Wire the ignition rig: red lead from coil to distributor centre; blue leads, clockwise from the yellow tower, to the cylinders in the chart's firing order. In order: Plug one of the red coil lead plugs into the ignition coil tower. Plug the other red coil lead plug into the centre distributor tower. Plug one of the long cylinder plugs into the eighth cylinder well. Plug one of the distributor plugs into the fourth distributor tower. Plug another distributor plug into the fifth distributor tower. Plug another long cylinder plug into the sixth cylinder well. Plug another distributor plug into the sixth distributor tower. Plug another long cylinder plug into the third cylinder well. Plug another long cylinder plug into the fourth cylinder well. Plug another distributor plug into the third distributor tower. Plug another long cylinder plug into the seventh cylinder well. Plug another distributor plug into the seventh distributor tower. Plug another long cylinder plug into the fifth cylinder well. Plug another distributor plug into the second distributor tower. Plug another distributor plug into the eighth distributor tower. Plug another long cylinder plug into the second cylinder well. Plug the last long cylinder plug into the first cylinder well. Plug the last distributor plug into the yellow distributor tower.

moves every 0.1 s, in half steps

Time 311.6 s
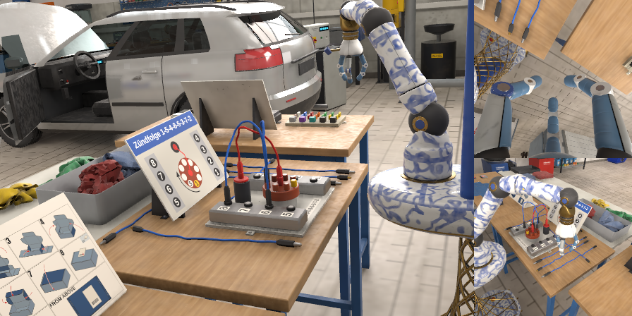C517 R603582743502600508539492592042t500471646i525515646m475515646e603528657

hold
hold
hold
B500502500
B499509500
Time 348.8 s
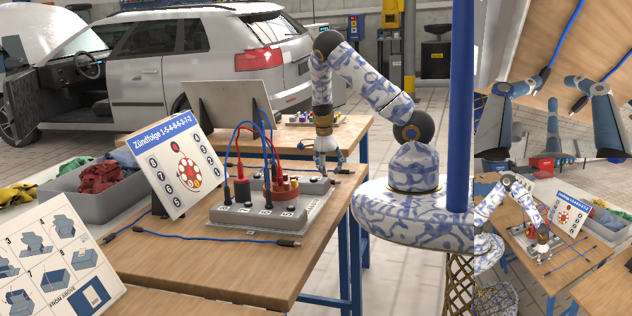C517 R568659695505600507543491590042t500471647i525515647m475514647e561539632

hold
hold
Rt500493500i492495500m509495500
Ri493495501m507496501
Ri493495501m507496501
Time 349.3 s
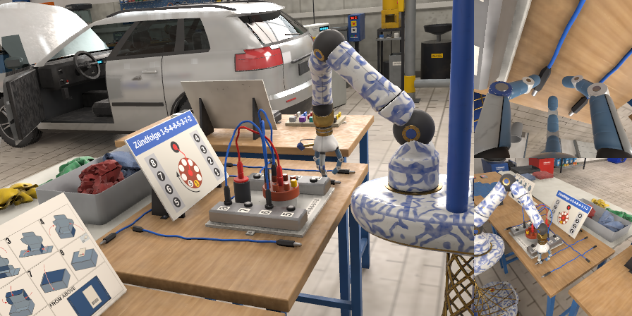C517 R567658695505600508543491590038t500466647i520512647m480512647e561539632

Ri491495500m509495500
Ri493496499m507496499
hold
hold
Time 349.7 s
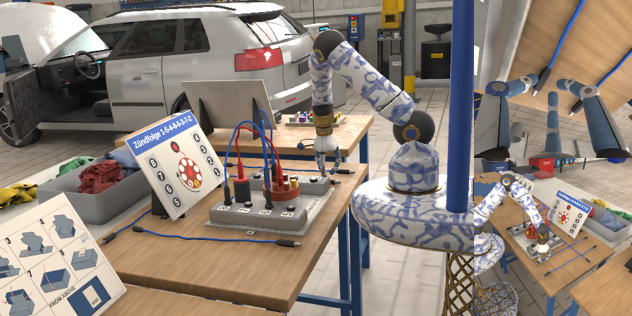C517 R567658695505600508543491590027t500464647i512507647m488507647e561539632

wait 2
R500502498
R500504496
R500506494
R500510496502502502500
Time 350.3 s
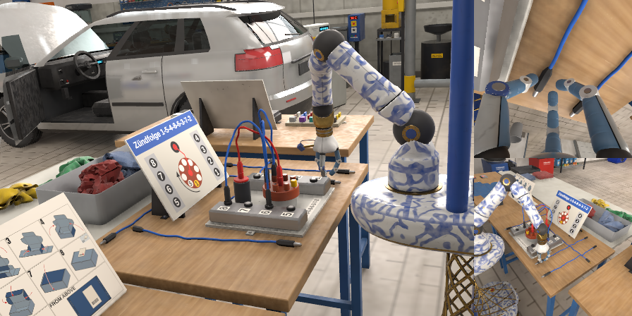C517 R567659695505600508543491590026t500464647i512507647m488507647e561539632

R500512500
R500510502500500500500
R500510500
R502510500
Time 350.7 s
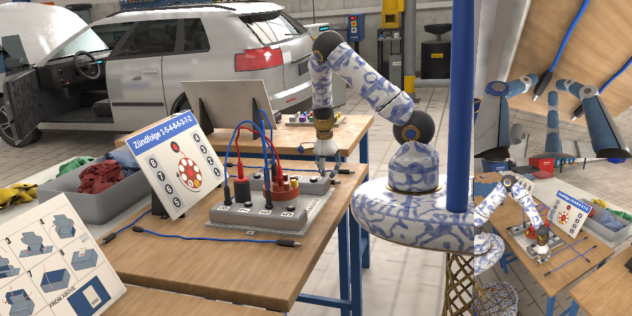C517 R567662695504600508544491590026t500464647i512507647m488507647e561540633

R502512500
R500512502
R500510502
R502510500
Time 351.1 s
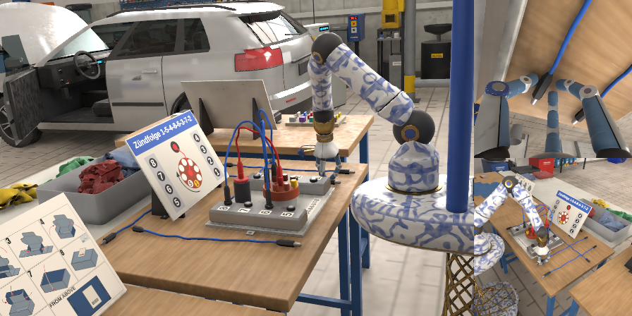C517 R567664695504600508544491590026t500464647i512507647m488507647e560542635

R502510500
R500498500
Rt500499501
hold
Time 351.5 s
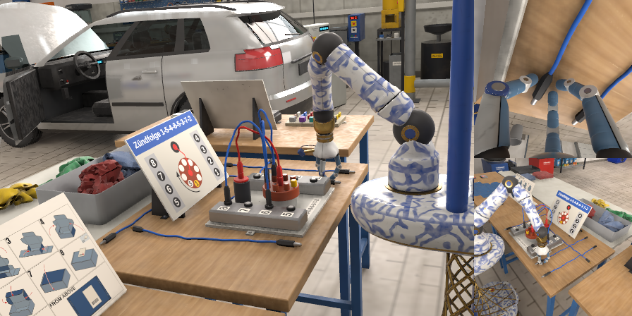C517 R567664695504600508544491590027t500464647i512507647m488507647e561541635

hold
hold
hold
R502508502
R502514502
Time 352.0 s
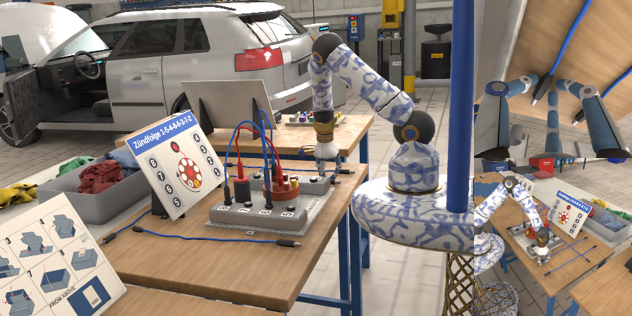C517 R567664695504600508544492590026t500464646i512507647m488507647e560542635

R502514502
R502514502t500500501
hold
Rt500499502
Rt500501501i497498500m503499500
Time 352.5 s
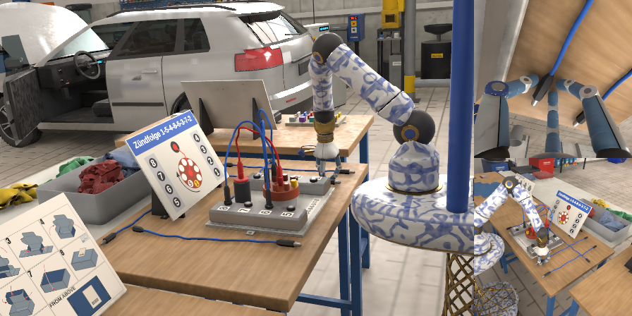C517 R567665695503600506544493590026t500465646i512507647m488507647e561542636

Rt500503501i495497500m504498500
Rm504498500
Rt500503501i495497500m505497500
Rt500503501i495497500m505497500
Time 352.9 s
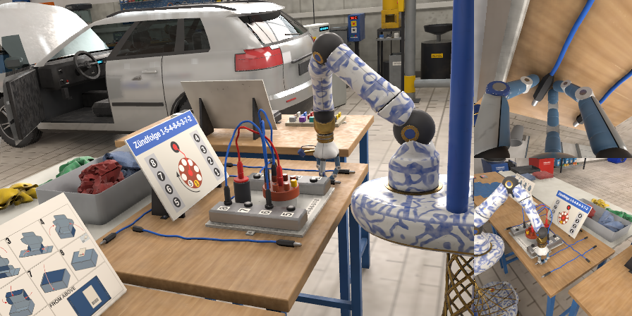C517 R567665694503600506544493590018t500466646i507504647m492505647e561542636

Rt500504501m505497500
hold
hold
Rt500505500i497499498
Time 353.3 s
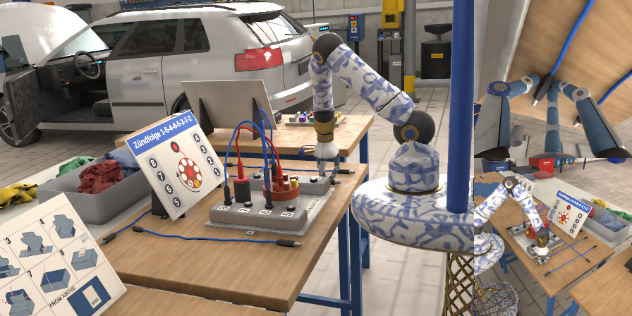C517 R567665694503600506544493590016t500467647i507502648m494503648e561542636

hold
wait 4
Rt500505499i491496495m509496495
Rt500515495i479489485m521489485
Rt500525490i469484473m531483473
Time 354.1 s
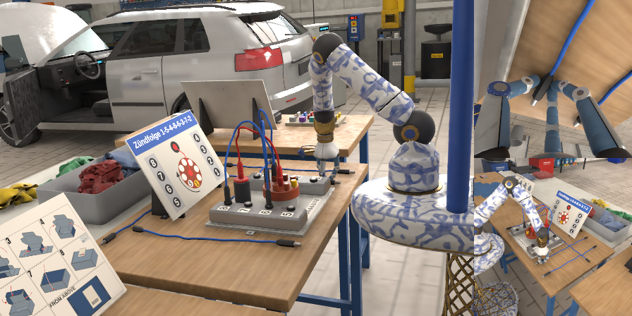C517 R567665694503600506544493590013t500469646i506500647m495501647e561542636

Rt500526489i467484470m533483470
hold
hold
R500500506
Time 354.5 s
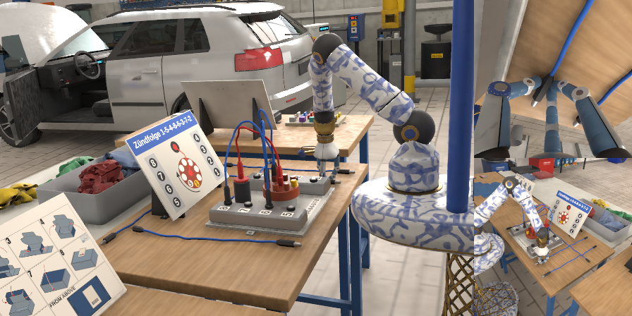C517 R567665695503600507544492590010t500471644i506499646m496500646e561542636

R502488508
R503464510
R511442515
R527426521
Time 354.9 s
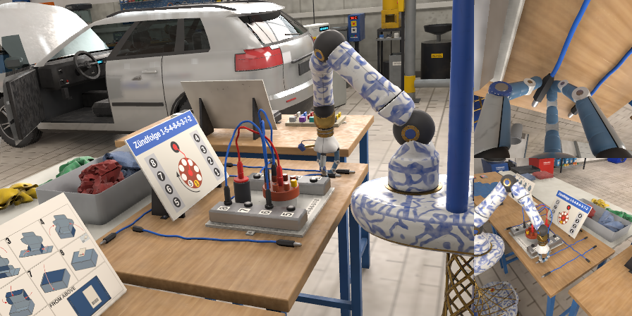C517 R569658697504600508544491590009t500472644i506500646m496500646e562539634

R544416530
R560410537
R572408542
R582410545
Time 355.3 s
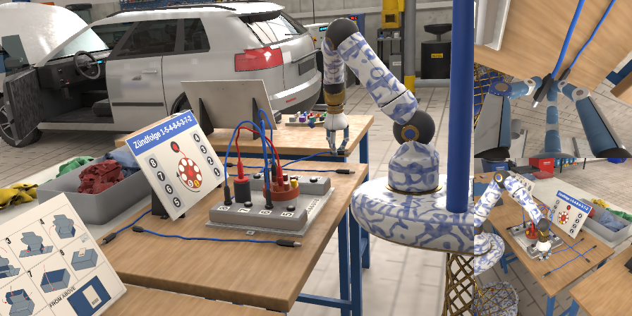C517 R579641703504600508544491590009t500472644i506500646m496500646e572531632

R584412545
R586416547
R588418547e533496522
R590420545
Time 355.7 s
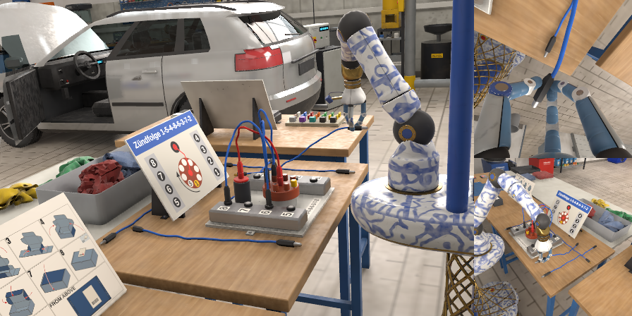C517 R598622713504600508544491589009t500472644i506500646m496500646e581528635

R590420543
R592420541
R596422537
R599424529
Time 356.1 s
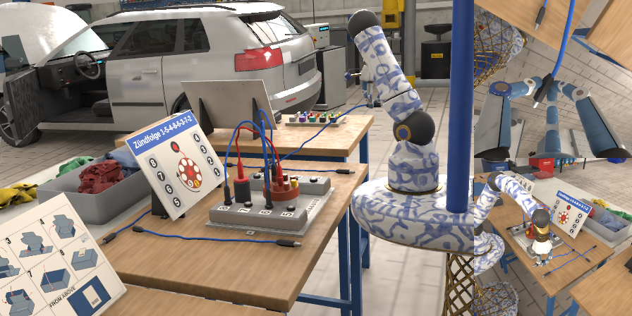C517 R620602723504600508544491589009t500472644i506500646m496500646e590529642

R601428520
R601444493
R592464463502498502500
R550498427506492508500
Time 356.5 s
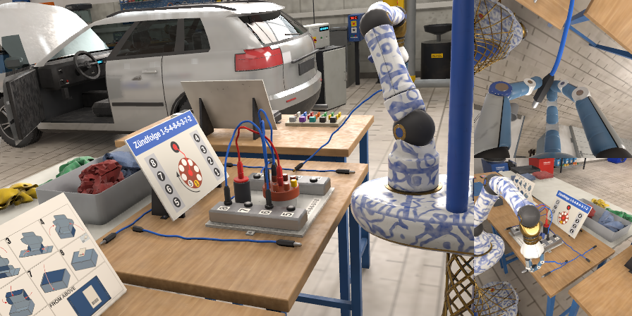C517 R642590721503600508544491589009t500472644i506500646m496500646e600527644

R499532406507486516500
R447548413509480527500
R413548435510476533500
R392542452510472539500
